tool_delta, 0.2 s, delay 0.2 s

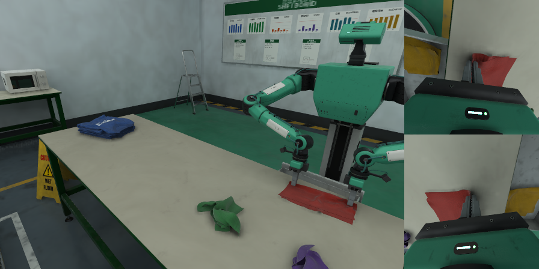R 455 642 966, -10 99 -13, 62 16 77, 2. L 644 641 818, -11 99 -13, -61 -17 -77, 3. Base. Camera 1459, 0 37 93, 100 0 0

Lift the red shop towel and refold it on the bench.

R502491454492501502498 L500516454509499502498 B500500500
